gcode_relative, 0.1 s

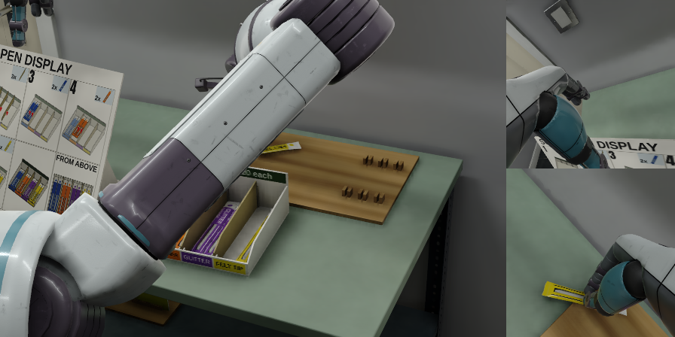R 854 -367 36, 1 1 -100, 100 5 1, 0, tips 20 51 153, 25 66 155, 8 54 86. L 783 6 321, 0 0 -100, -100 0 0, 119, tips 22 14 152, 30 -130 154, 6 -130 154. Base. Camera -589 -543 852, 85 10 -52, 9 -99 -5

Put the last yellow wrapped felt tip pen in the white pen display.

T1 G91 G1 X-0.3 Y0.9 Z0.8 A0.0 B0.0 C0.2 S0.0
T1 M100 (thumb) -0.1 -3.0 0.4
T1 M100 (index) -0.5 2.8 0.5
T1 M100 (middle) 0.0 0.0 0.9
